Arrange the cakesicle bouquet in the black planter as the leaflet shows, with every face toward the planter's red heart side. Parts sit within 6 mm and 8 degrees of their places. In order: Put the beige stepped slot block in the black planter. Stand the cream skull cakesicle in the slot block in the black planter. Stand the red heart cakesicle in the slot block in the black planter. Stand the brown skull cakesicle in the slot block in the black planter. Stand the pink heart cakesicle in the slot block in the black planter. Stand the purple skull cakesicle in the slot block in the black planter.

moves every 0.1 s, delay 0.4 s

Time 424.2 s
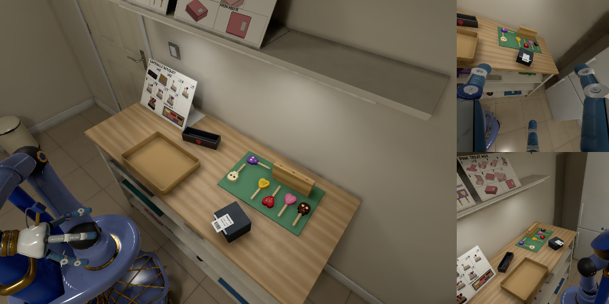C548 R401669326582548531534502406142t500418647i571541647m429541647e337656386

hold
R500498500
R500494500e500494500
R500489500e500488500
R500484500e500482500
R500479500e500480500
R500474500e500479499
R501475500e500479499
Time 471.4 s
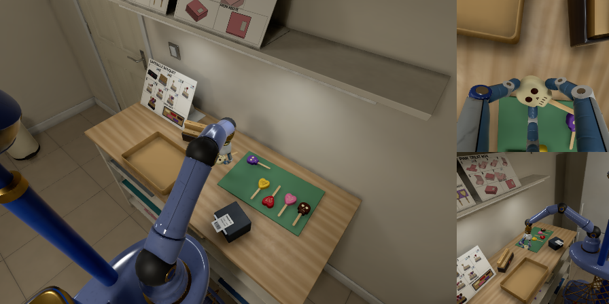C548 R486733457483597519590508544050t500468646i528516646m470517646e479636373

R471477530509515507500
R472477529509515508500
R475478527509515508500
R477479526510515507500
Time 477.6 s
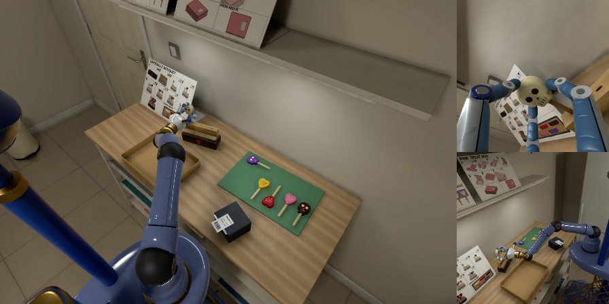C548 R448707513540500592502600499050t500469646i527516647m470517646e451662393

R500505500
R500505500
R500505500
R500505500
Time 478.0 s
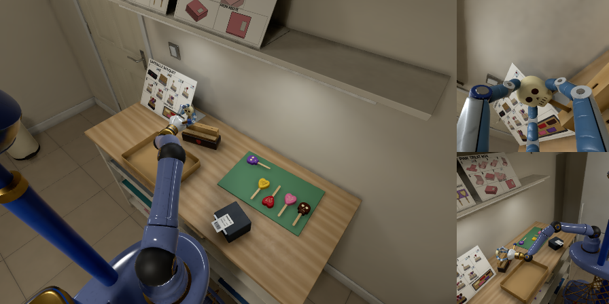C548 R448709513540500592502600499050t500469646i527516647m470517646e451663393

R500504499
R500504499
hold
R500500500
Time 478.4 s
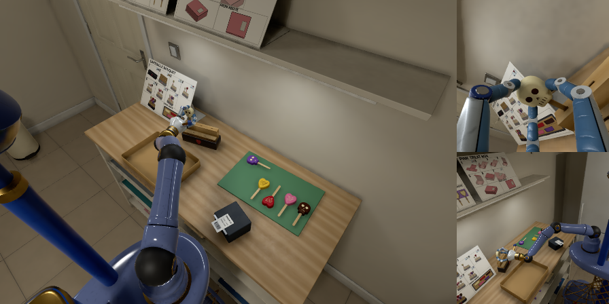C548 R448711513540500592502600499050t500468646i527516646m470517646e451665394

hold
R500500500
hold
hold
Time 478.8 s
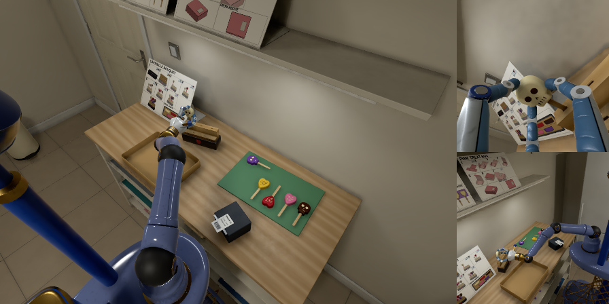C548 R448711513540500592502600499050t500467646i527515646m469516646e451665394

hold
Rt500506498i492497497m510497497
Rt500501500i499499500m502499500
Rt500499500i501500500m499500500
Rt500499500i501501500m499501500
Rt500498500i501501500m498501500
Rt500498500i502502500m498502500
Rt500495500i505504500m497503500
Rt500496500m498502500
Ri504502500m499501500
Ri502501500
R499499496
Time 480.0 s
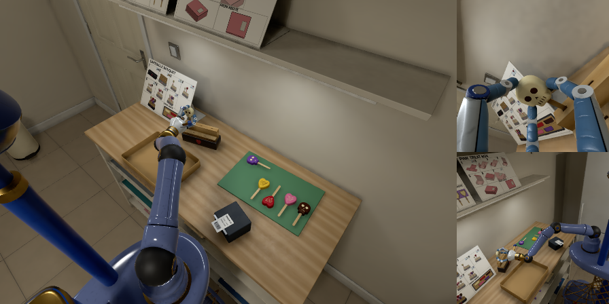C548 R448711513540500592502600499058t500463646i531518647m466519647e451665394

R495499488
R497500480499501501500
R508501477495504505500
R522503477492507509500
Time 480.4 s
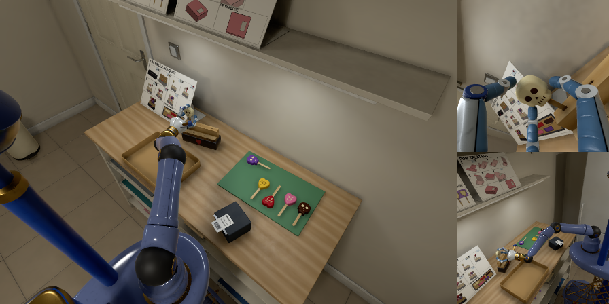C548 R448711512540501592502600499063t500460646i534520647m465520647e451664394

R533505479491509511500
R540506480490511512500
R544508480489511512500
R545509479489511512500i499500500m501500500
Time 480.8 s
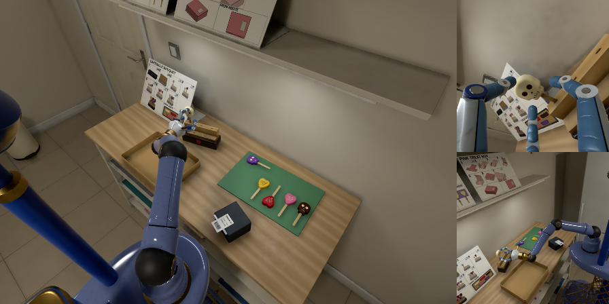C548 R451712503544509589494600493064t500460646i534520647m465520647e455656391

R545509479489511513500t500504499i495497499m505497499
R544510478489511513500t500501500i499499500m501500500
R543511476490511513500t500502500i498498500m502499500
R543511475490511513500t500506499i493496498m507496498
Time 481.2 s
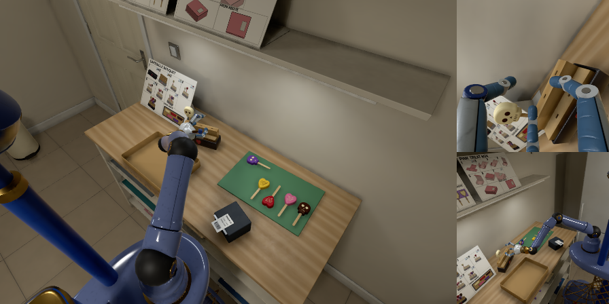C548 R470717493554530579475595481064t500460646i534520647m465520647e466648386

R543512473490512512500t500500501i499500500m501500500
R541512471491512512500t500500501
R539512470491511513500t500498501i503502501m497502501
R539512469491511513500
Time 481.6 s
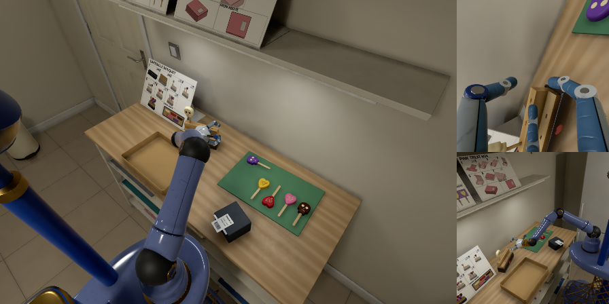C548 R489722483557552564454584473055t500464646i531517646m469518646e476643380

R539511467491512513500
R537511465491512513500
R536511464492512513500
R535511462493512513500
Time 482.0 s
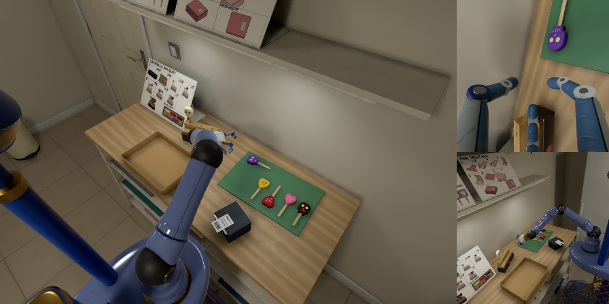C548 R506728469555569546434570473056t500464647i531518646m469518646e486640373

R533511461493512514500
R531510459492511514500
R530509457493511514500
R528509455493511514500
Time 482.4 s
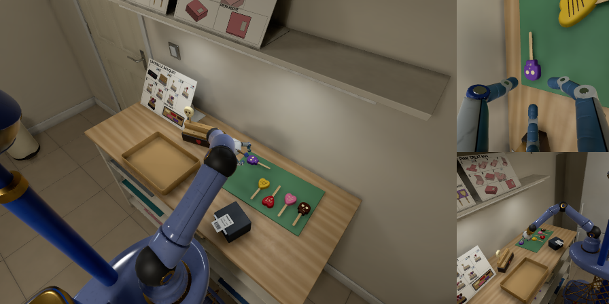C548 R522733452547584529418553480057t500464647i531518646m469518646e497639364

R526508454494511514500
R525507453494511515500
R523506452495511515500e524509467
R520506453495510515500
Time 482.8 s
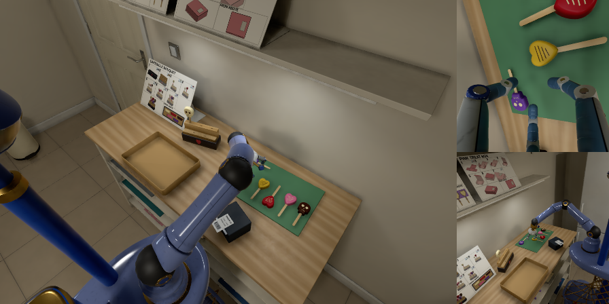C548 R534738433531594514406533490057t500464647i531518646m469518646e507640353

R517506457496509514500
R512507467497507511500
R506510481498504507500
R502510492498502503500
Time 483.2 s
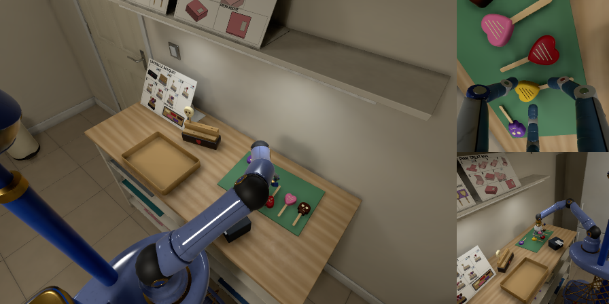C548 R543741412511599504401511505057t500464647i531518646m469518646e517643339

hold
R501501499
hold
hold
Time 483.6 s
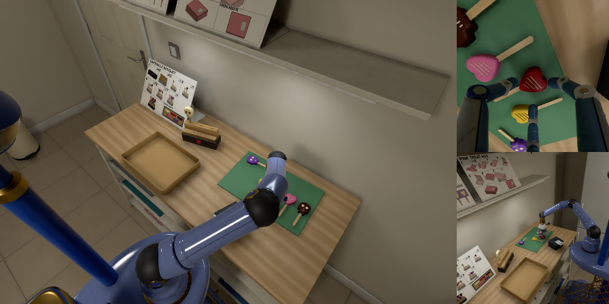C548 R546745403500600500401500512057t500464647i531518646m469518646e520647333

hold
R500500500
R500502499
R501504499
R501505499
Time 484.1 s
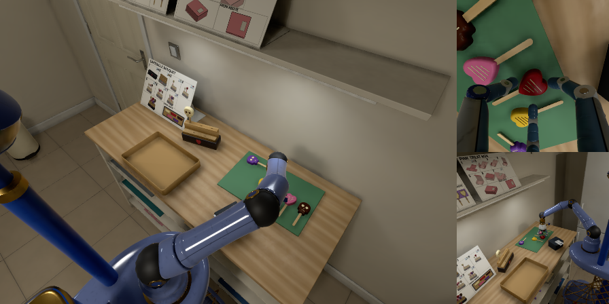C548 R546745402500600500401500512057t500464647i531518646m469518646e521647333

R501506500
R500506500
R500505500
R500505500
R500505500
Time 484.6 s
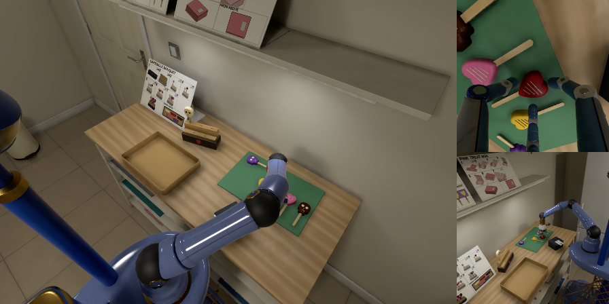C548 R546747402500600500401500512057t500464647i531518646m469518646e521648334

R500505500
R500505500
R500506500
R500506499
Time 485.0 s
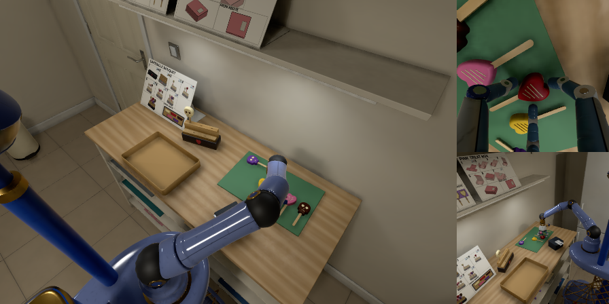C548 R546749402500600500401500512057t500464647i531518646m469518646e522649334

R500505499
R500500500
hold
hold
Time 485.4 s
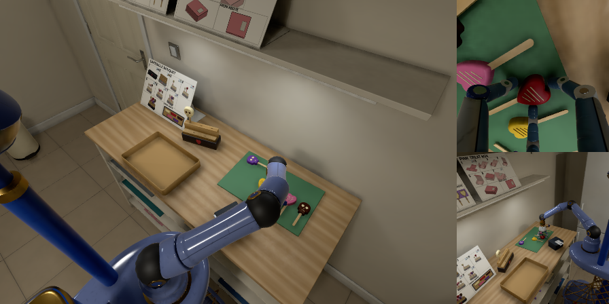C548 R546752402500600500401500512057t500464647i531518646m469518646e522650335

hold
hold
Ri501500501
Rt500505500i496498501m504498501
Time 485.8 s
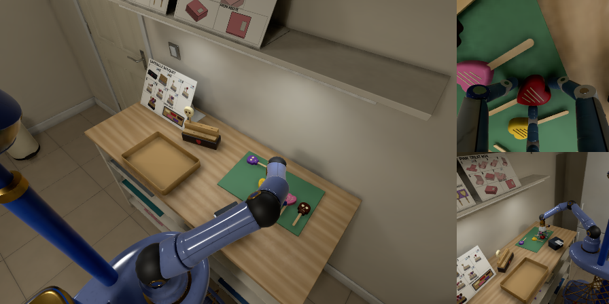C548 R546752402500600500401500512057t500463647i531518646m468518646e522650335

Ri492495500m509495500
R500500500501500500500t500506500i496497500m505497500
Rt500505500i495497500m505497500
Rt500502499i497498499m502499499
Rt500505498i491495497m508495497
Rt500510496i486492494m513492494
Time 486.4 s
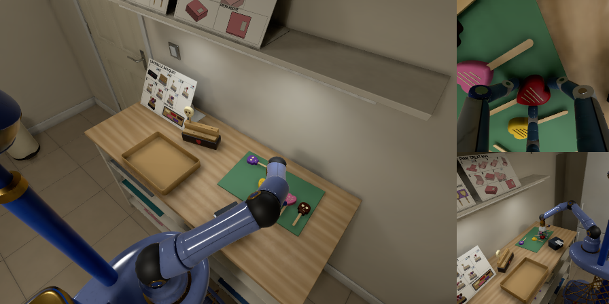C548 R546751402500600500401500512048t500468647i528516647m473516647e522650334

R500497500t500511496i484491494m515491494
R500489500499499499500m514492495
R498483503498496498500
R495483509497493495500i486492495m514493495
R493486514496491493500
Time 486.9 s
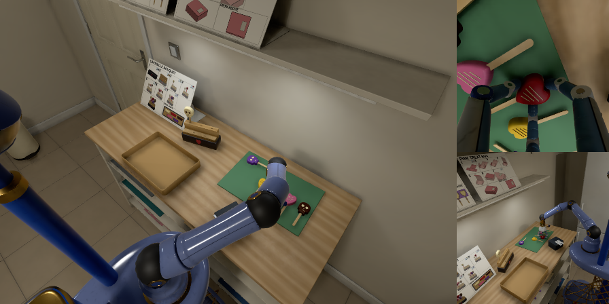C548 R546751402500600500401500512044t500470646i527515646m474514646e522650334

R492488517495489491500
R491490517495488491500
R491491516495489492500
R492492514496491493500
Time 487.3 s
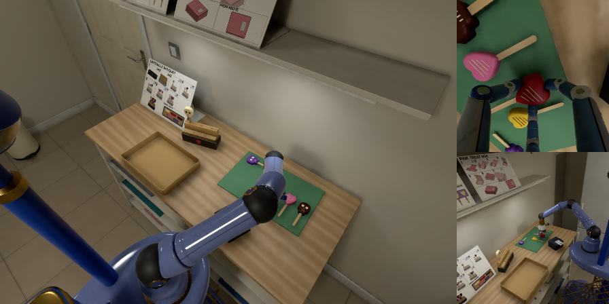C548 R545744405507600496400507502044t500470646i527515646m475515646e518646338

R493494512497493494500
R494496508498495496500
hold
hold
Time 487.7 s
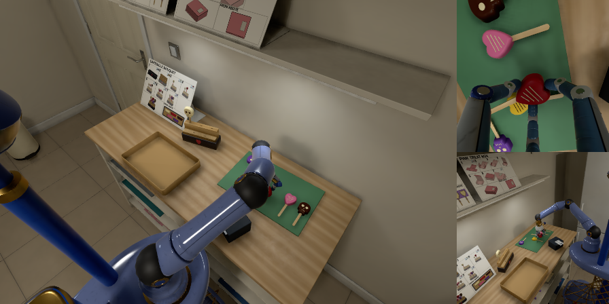C548 R542740412520598491403518485044t500470646i527515646m475515646e513643346

hold
hold
R497497505499497498500
R494495510497493495500
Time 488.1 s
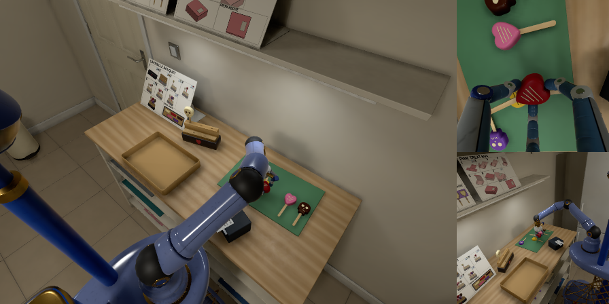C548 R540739414524597491404521481044t500470646i527515646m475515646e512642348

R490493515496491493500
R488492518495489491500
R486490521495487490500
R484490523494486489500
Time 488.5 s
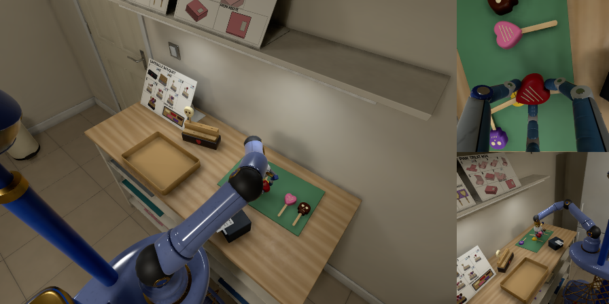C548 R539738416527596490406524475044t500470646i527515646m475515646e510642351

R483489523494486489500
R483489524495486489500
R483489523495486488500
R482489523495485488500
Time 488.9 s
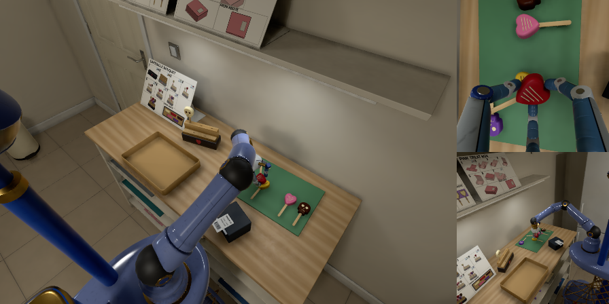C548 R534734425543590489417534456044t500470646i527515646m475515646e503641359

R482488523494485488500
R482488523495486489500m515493495
R481489522495486489500
R481489522495486488500e483504514
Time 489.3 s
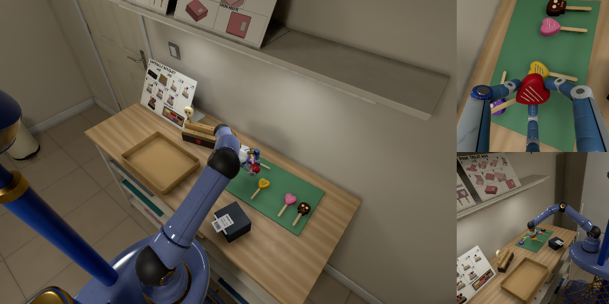C548 R527729436559580493435542437044t500470646i527515646m475515646e494641368

R481488522495486488500
R481489522495486488500
R481488521495486488500
R480488521495486488500
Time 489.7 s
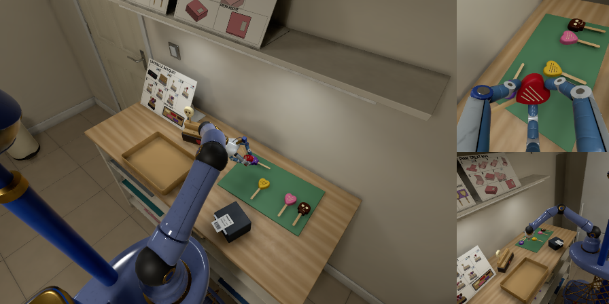C548 R520724446573569501458545421044t500470646i527515646m475515646e486642374

R480489521495486488500
R481489520496486488500
R481489520496485488500
R481489520495485488500
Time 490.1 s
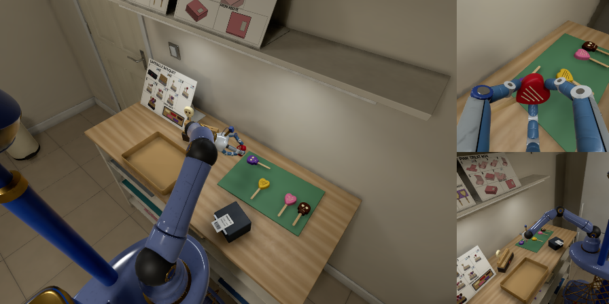C548 R512718456582556512483543411044t500470646i527515646m475515646e478643379

R480490520495486488500
R481490519496486487500
R481489518496486487500
R481490518495486488500
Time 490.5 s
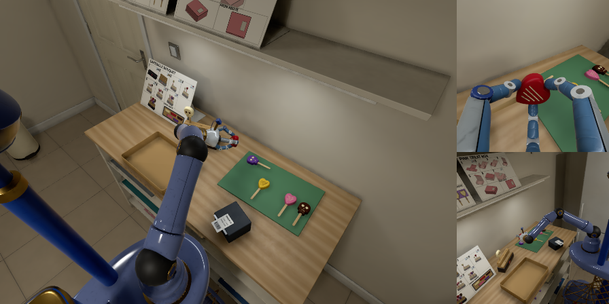C548 R503713466587542527510537408044t500470646i527515646m475515646e470644383

R481490519495486488500
R482490519495487487500
R482490518495487487500
R482491517495486488500
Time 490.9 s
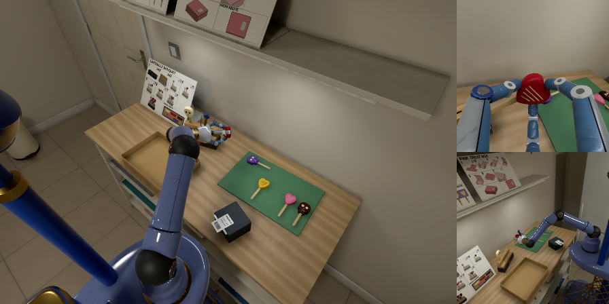C548 R495708475586528542535526410044t500470646i527515646m475515646e464645385

R482491517496486488500i485493495m515493494
R482491517496486487500
R483492517495487487500
R483493517495487487500
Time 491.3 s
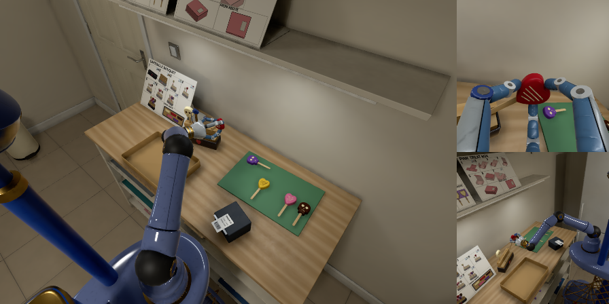C548 R487704483580517557556510418044t500470646i527515646m475515646e460645386

R483493517495486487500
R483493516495487487500
R483494516494487487500
R484495516494487487500
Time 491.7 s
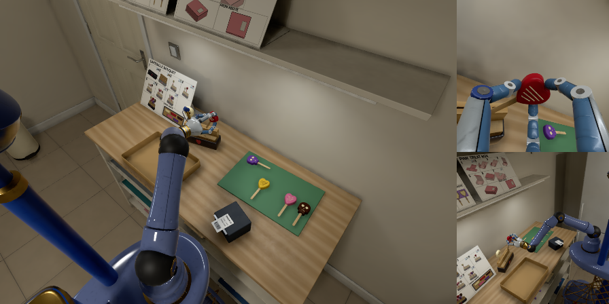C548 R479700491570507571571491431044t500470646i527516646m475515646e456645386

R485495516495487488500
R486497515495487488500
R487500513495489488500
R489502510495491490500
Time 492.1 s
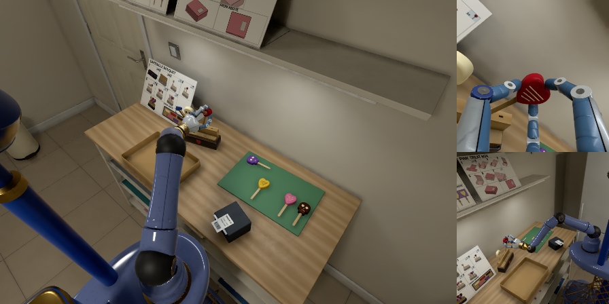C548 R471698499556501583580471447044t500470646i527516646m475515646e454645386

R493505506496494494500
R498507502498496497500
R500505501
hold
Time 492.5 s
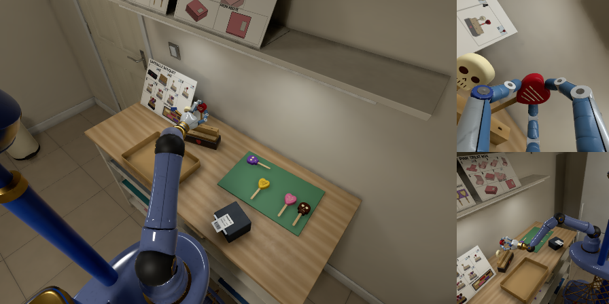C548 R465698505542500591580453463044t500470646i527516646m475515646e454646387

hold
hold
hold
hold
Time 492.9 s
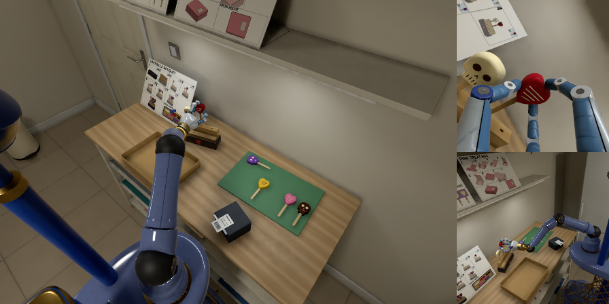C548 R464700506539501592580450467044t500470646i527516646m475515646e454647387

R500500500
R499501501501500499500
R498503501
R498504501
R499505501
R499505501
R500505500
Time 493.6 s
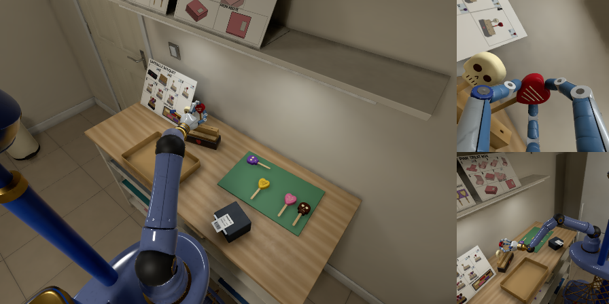C548 R464700506539499592580450466044t500470646i527516646m475515646e454648388

R500505499
R500505500
R500505500
R500505500
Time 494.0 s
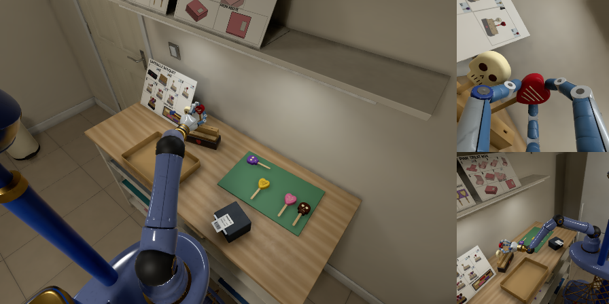C548 R463703507539499592580450466044t500470646i527516646m475515646e453650389

R500505500
R500505500
R500504500
R500504500
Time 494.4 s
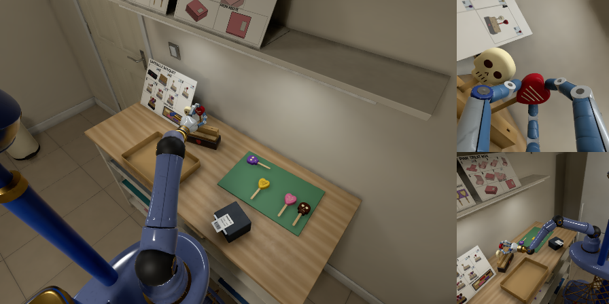C548 R463705507539500592580450466044t500470646i527516646m475515646e453651389

R500505499500500499500
R500506499
R500506500
R500505500
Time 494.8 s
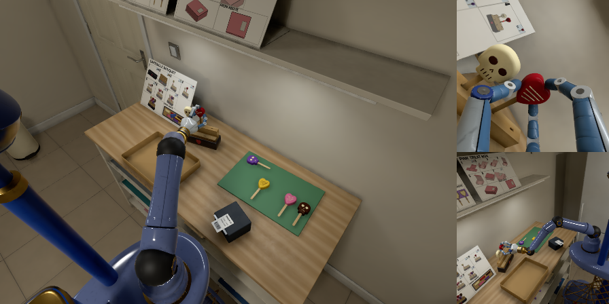C548 R463707507539499592580450466044t500470646i527516646m475515646e453653390

R500505500
R500505500
R500505500
R500505500
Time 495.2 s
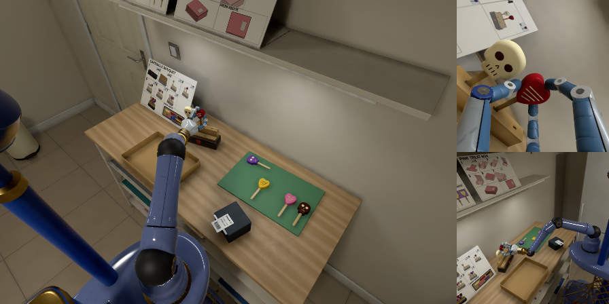C548 R463710507539499592579449466044t500470646i527516646m475515646e453655391

R500500500
hold
Rt500508498i483492494
hold
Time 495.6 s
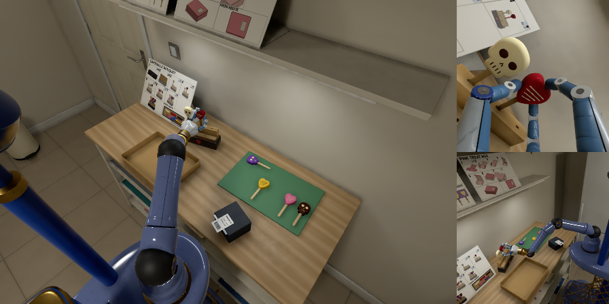C548 R463711507539499592579450466044t500471646i528517647m476516646e453656391

hold
hold
Ri484492494m513493494
Rt500504499i492496498m507497498
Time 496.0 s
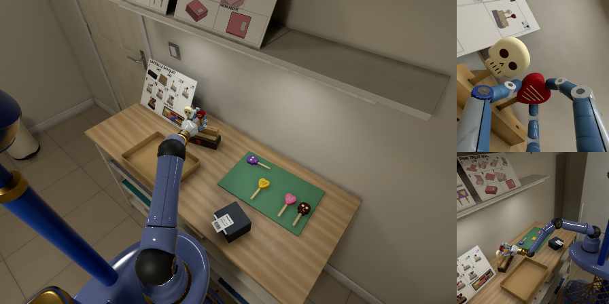C548 R463711507539499592579449466044t500470646i528516647m476515646e453656391

Rt500499500i500500501m500500501
Ri501501500m499501500
Rt500498500i501501500m499501500
Rt500498500i501501499m498501499
Rt500497500i502502500m497501500
Rt500496500i503502499m495502500
Ri502501500
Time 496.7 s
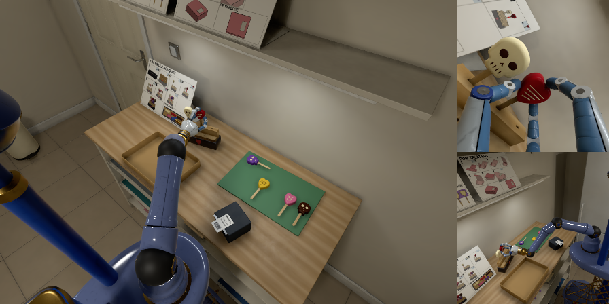C548 R463711507539499592579449466048t500469646i529517648m474516647e453656391

Ri501500500
Ri500499500
R498500494m499500500
R495500485
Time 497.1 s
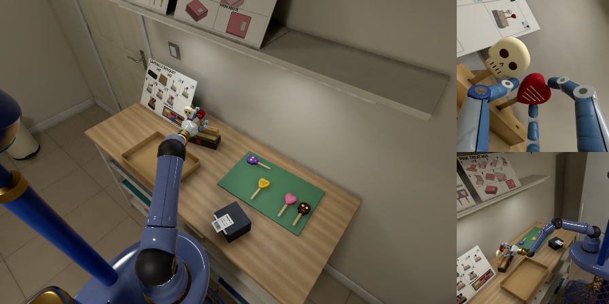C548 R463711507539499592579449466056t500464646i532519647m470518647e453656391

R500501476497500501500
R510504470493499503500
R525507468489498505500
R537509469487498506500
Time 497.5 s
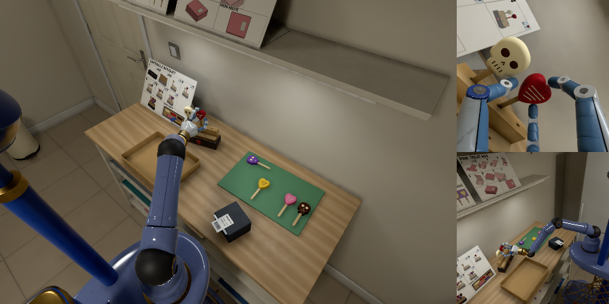C548 R462711504538499592579449467057t500464646i532518647m469518647e453654390

R544510471485498506500
R546510473484498505500t500499500
R546510473484499505500t500496500i503502500m497502500
R546510474485499506500
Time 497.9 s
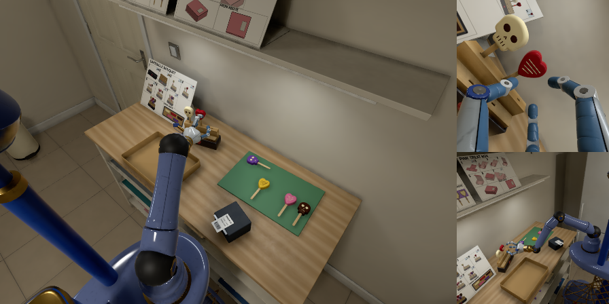C548 R471715491536515592583451476057t500464646i532518647m469518647e461641383

R546510474485499506500
R546509473485499505500
R545508472485500505500
R545508472485501505500
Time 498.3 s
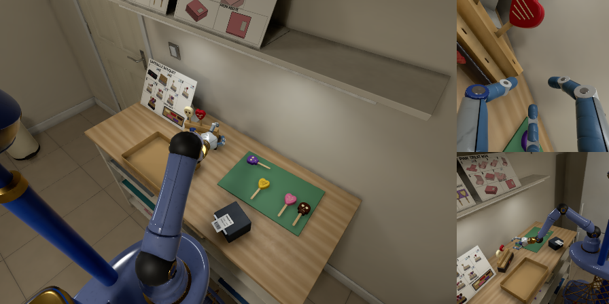C548 R490720479531538587588453488062t500461647i534519647m467519647e472632374

R545508472485501505500
R544508472485501505500
R543507471486501505500
R542507470486502505500
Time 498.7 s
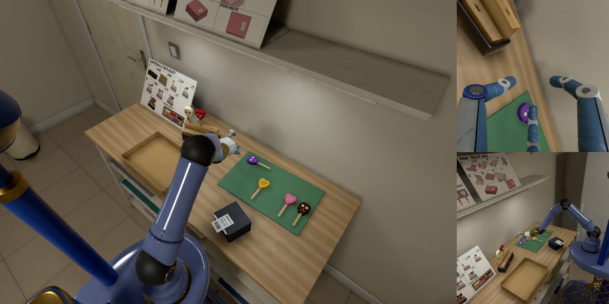C548 R510725466528558577591459498064t500460646i535520647m466520647e481627365

R542507469486502505500
R541507468486503505500
R541507467486504505500
R540507467486504505500
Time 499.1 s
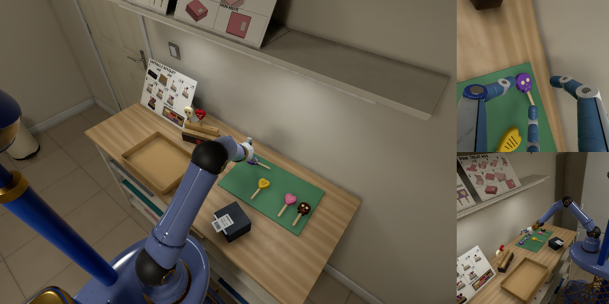C548 R529729453524575562594466504064t500460646i535520647m466520647e489627358

R540507466487504506500
R540506465487505506500
R538507464487505505500
R537507464488505505500
